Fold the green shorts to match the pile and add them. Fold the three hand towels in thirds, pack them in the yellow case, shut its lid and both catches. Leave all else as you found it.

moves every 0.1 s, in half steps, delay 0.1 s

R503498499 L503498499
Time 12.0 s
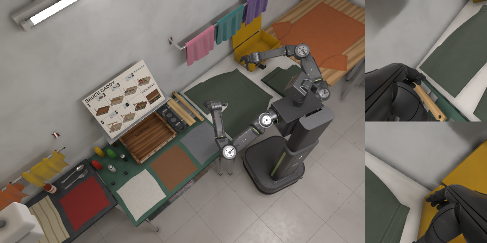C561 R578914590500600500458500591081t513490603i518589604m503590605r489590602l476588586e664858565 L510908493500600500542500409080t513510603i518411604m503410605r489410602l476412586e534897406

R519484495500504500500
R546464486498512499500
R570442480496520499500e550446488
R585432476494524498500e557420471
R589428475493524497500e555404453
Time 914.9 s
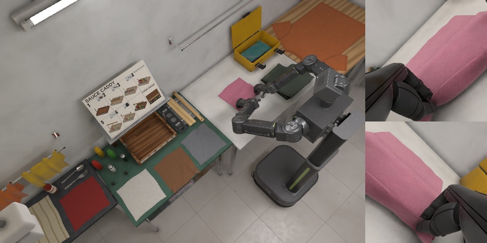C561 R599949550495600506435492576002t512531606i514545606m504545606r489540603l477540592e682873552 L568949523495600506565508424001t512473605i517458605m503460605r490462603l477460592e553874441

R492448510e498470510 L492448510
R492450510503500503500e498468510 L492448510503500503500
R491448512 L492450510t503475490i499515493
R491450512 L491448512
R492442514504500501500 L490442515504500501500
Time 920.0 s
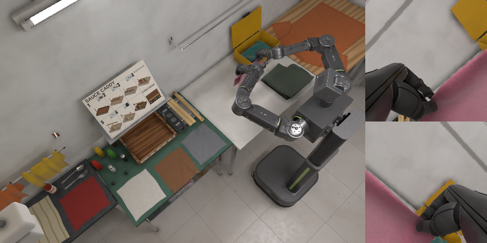C561 R595876571486598516437479575002t512531606i514545606m504546606r489540603l477540592e691836558 L563876544486598516564521426000t513472605i518457606m502461605r490462603l477460592e553832449

R537464500515500512500 L537466500515500510500e514462508
R552452499519500516500 L554452500519502516500e523444511
R558448499521500517500 L558446499521502517500e529438514
R558448499521500517500 L558446499519500518500e535436516
R556448501519500516500 L556448501519500516500e538436517
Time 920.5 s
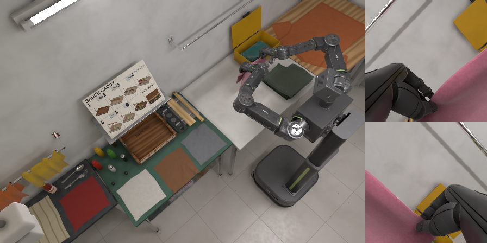C561 R603869572478594526439466572002t512532606i514545606m504546606r489540603l477540592e703835558 L571869544478594526561534428000t513472605i518457606m502461605r490462603l477460592e558822451

R555450502519500516500 L554450500521500517500m502507497e544436520
R555452502519500516500 L556452501519500516500e548438519
R559460508518500514500 L560460507517500516500e556444527
R561470514515500512500 L561470514515500512500e564450534
R563480521512500509500 L564480519511500511500e568456540
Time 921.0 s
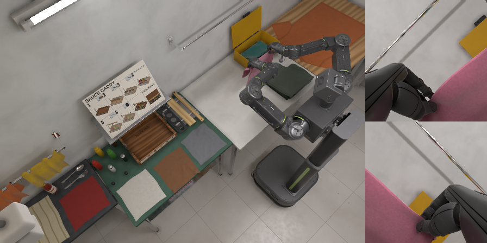C561 R613860573468587537444451566002t512532605i514545606m504546606r489540603l477540592e715836557 L581860546468587537556549434000t513472605i518457606m502461606r490462603l477460592e565811454

R564484523512500509500 L564484523512500509500e573460540
R564486523512500509500 L564486523512500509500e577462539
R561486520510500508500 L559486519512500509500e577468535
R542490513 L542488513e555478524
R522494504503500503500
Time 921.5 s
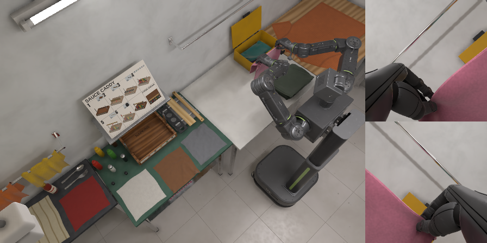C561 R626856579462581544447442562002t512532605i514546606m504546606r489540603l477540592e730839552 L594856551462581544553558438000t513472605i518457606m502461606r490462603l477460592e580802462

hold
R497498497
hold
hold
hold
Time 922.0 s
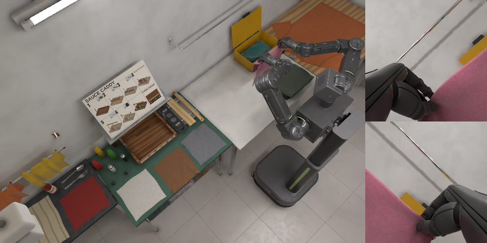C561 R628855580461580545448440561002t512532605i514546606m504546606r489540603l477540592e733840551 L596855552461580546552560439000t513471605i518457606m502461606r490462603l477460592e584801464

hold
R500496496
hold
hold
hold
